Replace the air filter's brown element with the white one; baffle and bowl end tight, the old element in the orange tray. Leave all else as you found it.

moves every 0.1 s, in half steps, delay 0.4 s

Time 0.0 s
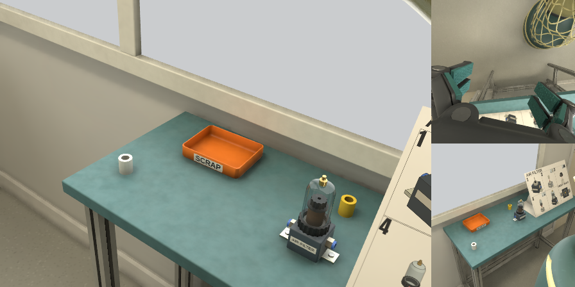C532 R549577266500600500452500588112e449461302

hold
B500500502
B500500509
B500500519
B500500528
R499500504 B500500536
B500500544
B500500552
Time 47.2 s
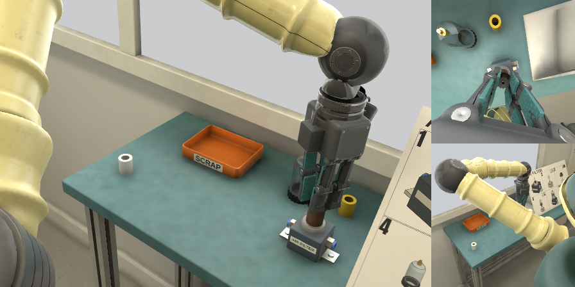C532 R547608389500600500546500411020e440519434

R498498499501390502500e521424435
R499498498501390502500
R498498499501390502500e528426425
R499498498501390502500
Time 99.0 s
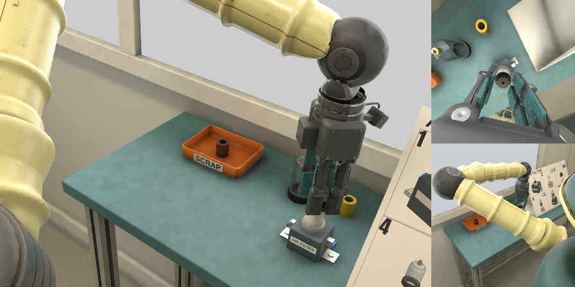C532 R547608389500600500518500402034e440524437

R500498500500390500500e511430449
R498498499500390500500
R498498499500392500500e516430438
R498498499500392500500
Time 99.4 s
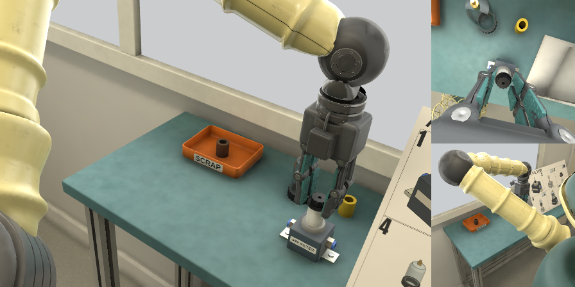C532 R547608388500600500584500446034e441510428

R500498500500390500500e523432428
R500498500500390500500
R498498499500390500500e533434416
R498498499500390500500
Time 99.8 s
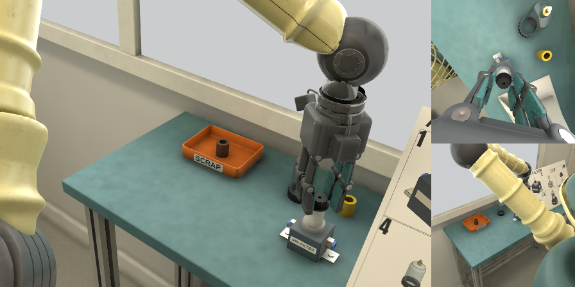C532 R547608388500600500597500526034e444494416

R500498500500392500500e541442408
R500498500500398500500
R500498500500436500500
hold
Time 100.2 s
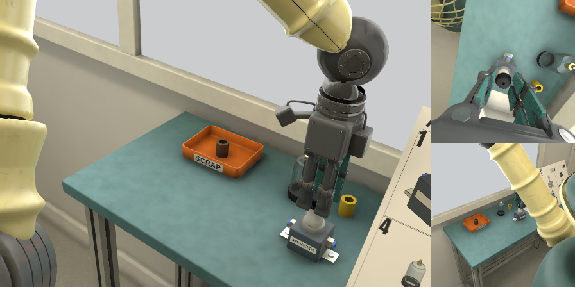C532 R547608388500600500545500589034e450479398

R498500501500498500500
hold
R501498498500504500466
R501498498500512500500e491508516
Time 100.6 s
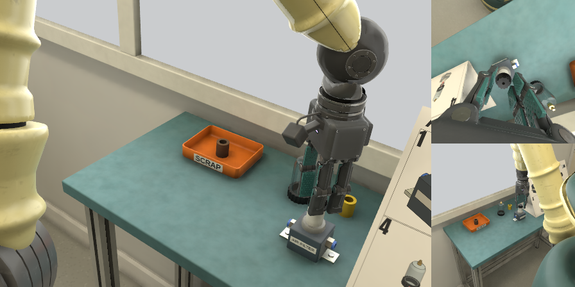C532 R547608388500600500478500598034e458469381

R498500499500526500500
R499500498500562500500
R499500498500594500500
R498500499498608499500e457562598
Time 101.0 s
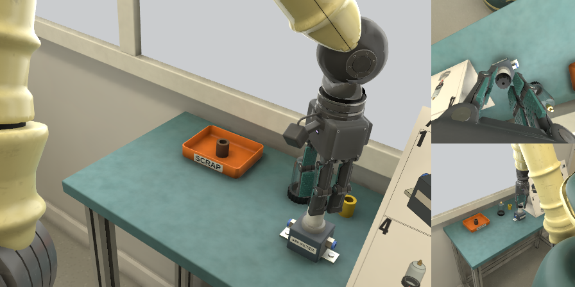C532 R547608388500600500478500598030e458469381

R499500498498612499500
R499500498498612499500e464574596
R499502498498610499500
R499502498498610499500e472580581
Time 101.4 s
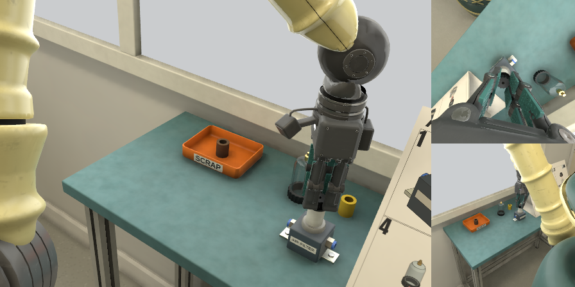C532 R547608388500600501521499598019e453475391

R499502498498612499500
R499502498498612499500e479582571
R499502498498612499500
R499502498498612499500e489578559
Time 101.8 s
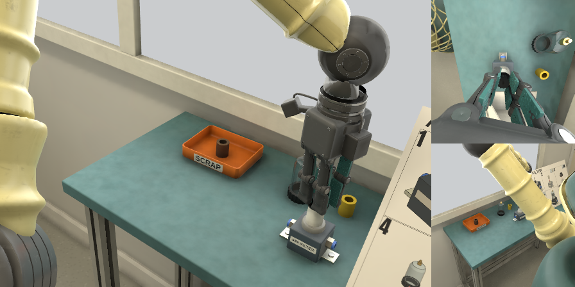C532 R547608389500600501586500551019e445489410

R499502498498612499500e493578554
R498502499498612499500e494578550
R498502499498610499500e495576544
R498502499498610499500e499574539
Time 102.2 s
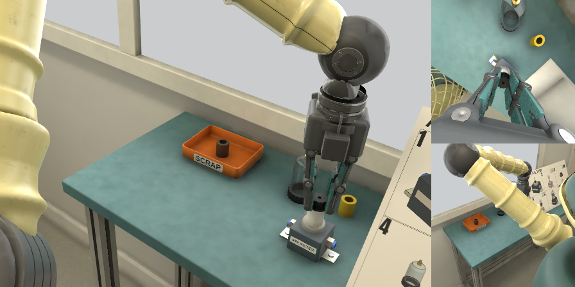C532 R547608389500600501595500470019e441505425

R498502499498602499515
hold
R498502499500496500500e501506502
R499500498500444500500e502474486
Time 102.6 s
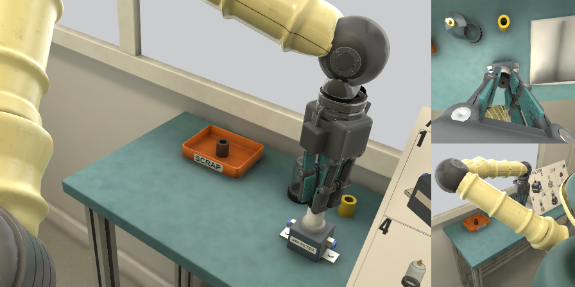C532 R547608389500600501542500409019e440520435

R499500498500408500500
R498498499500392500500e502436465
R498498499500390500500
R499498502500390500500e504436457
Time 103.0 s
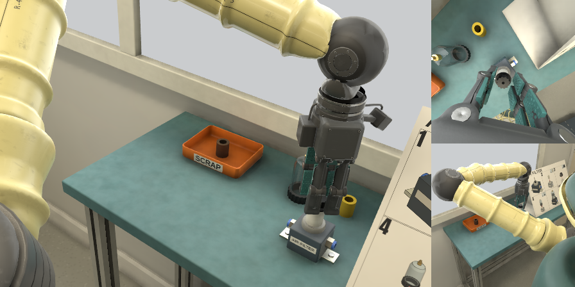C532 R547608389500600501504501400034e440527439

R500498500500390500500
R501498498500390500500e508432450
R501496498500392500500
R500498500500392500500
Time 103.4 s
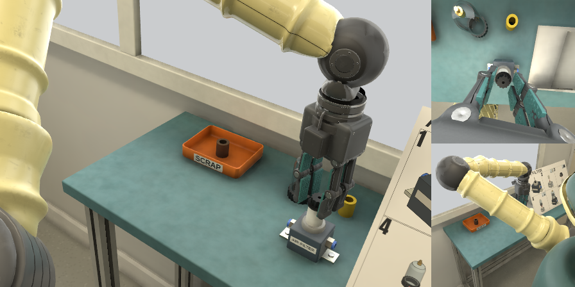C532 R547608388500600500571500430034e440514431

R498498499500390500500e517430434
R498498499500390500500
R500498500500392500500e526432424
R500498500500392500500
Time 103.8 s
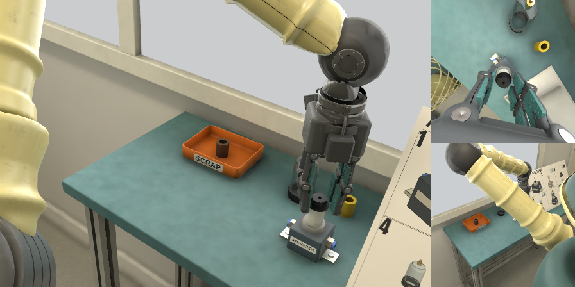C532 R547608388500600500600500506034e443499420

R498498499500390500500e534436412
R498498499502390501500
R500498500502400501466e540450414
hold
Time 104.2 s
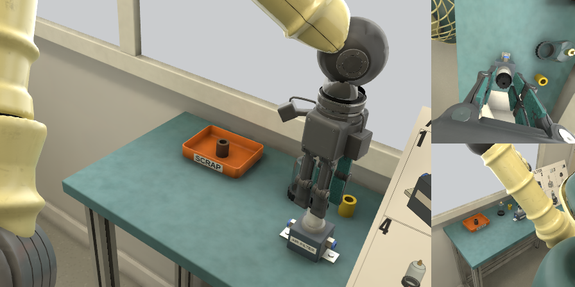C532 R547608388500600500563500578034e448484404

R499498502498506499500
R496498499498560499500
R497498497500596500500
R497498497500610500500
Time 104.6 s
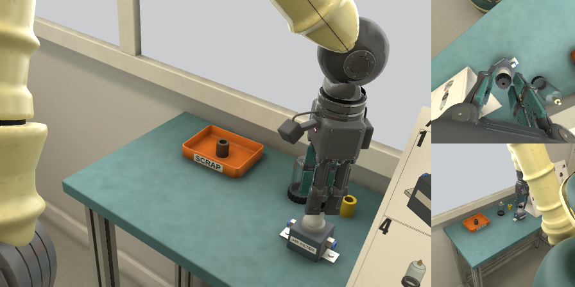C532 R547608388500600500487500599034e457471385

R497500497498612499500e459570598
R497500497498612499500
R497500497498612499500e467580590
R497500497498612499500
